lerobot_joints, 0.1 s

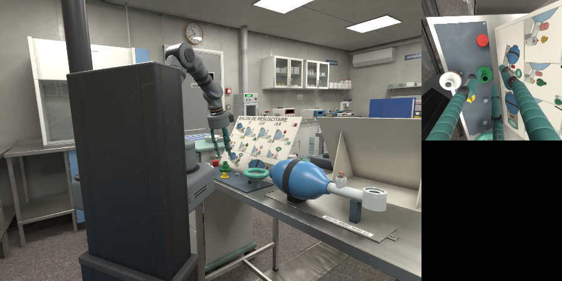R joints -54 65 23 107 -11 39 66, 569 37 979, 27 -7 -96, 96 6 26, 52. Torso joints 759. Base. Camera -453 -357 1199, 90 41 -15, 41 -91 -4
{"j1.pos": -53.7, "j2.pos": 65.4, "j3.pos": 23.0, "j4.pos": 107.3, "j5.pos": -11.2, "j6.pos": 39.3, "j7.pos": 66.4, "grip.pos": 40, "t1.pos": 758.6, "forward.pos": 0.0, "left.pos": 0.0, "turn_left.pos": 0.0}

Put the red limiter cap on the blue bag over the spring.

{"j1.pos": -50.2, "j2.pos": 56.8, "j3.pos": 32.3, "j4.pos": 91.5, "j5.pos": -15.0, "j6.pos": 57.0, "j7.pos": 61.9, "grip.pos": 40, "t1.pos": 758.9, "forward.pos": 0.0, "left.pos": 0.1, "turn_left.pos": 0.0}
